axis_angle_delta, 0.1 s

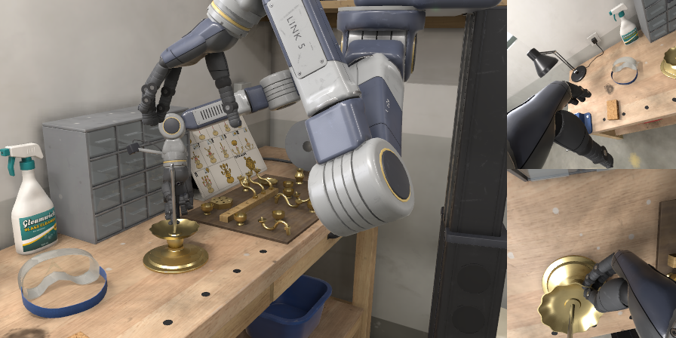R 554 -15 79, -39 72 -57, 25 -52 -82, 0, tips 14 42 123, 23 52 124, 5 52 124, -10 43 56, -22 41 51. L 322 374 413, 0 0 -100, -100 0 0, 96, tips 15 12 123, 21 -106 124, 4 -106 125, -13 -107 122, -28 -104 102. Base. Camera 47 1016 536, 27 -92 -28, -96 -28 0

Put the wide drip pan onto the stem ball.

right position: 0.0 0.0 -0.2; rotation: 0.07 -0.56 -0.83 0.1; thumb: 0.6 3.5 -2.1; index: -0.5 -1.9 -1.1; middle: 0.0 -1.5 -0.9; ring: 0.0 0.0 0.0; little: 0.0 0.0 0.0
left position: 0.0 0.0 0.0; rotation: 0.41 -0.80 -0.44 0.1
base: 0.0 0.0 0.0
